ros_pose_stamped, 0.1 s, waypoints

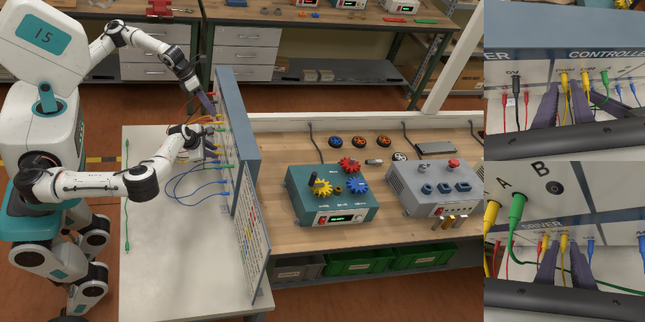R 613 42 126, 57 40 -71, 0 -87 -49, 22. L 613 147 246, 58 -22 -79, -1 -96 26, 22. Base. Camera 350 -1102 1204, 23 69 -68, 97 -19 13
right_pose: {position: {x: 0.6134, y: 0.0424, z: 0.1261}, orientation: {x: -0.922, y: 0.078, z: -0.290, w: 0.244}}
right_gripper: {position: 0.0219}
left_pose: {position: {x: 0.6134, y: 0.1474, z: 0.2457}, orientation: {x: 0.945, y: 0.037, z: 0.300, w: 0.127}}
left_gripper: {position: 0.0219}
base: {forward: 0.0000, left: 0.0000, turn_left: 0.000}

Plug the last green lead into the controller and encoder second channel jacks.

right_pose: {position: {x: 0.5559, y: 0.0064, z: 0.1638}, orientation: {x: -0.923, y: 0.117, z: -0.291, w: 0.224}}
left_pose: {position: {x: 0.5544, y: 0.1605, z: 0.2542}, orientation: {x: 0.945, y: 0.037, z: 0.300, w: 0.125}}
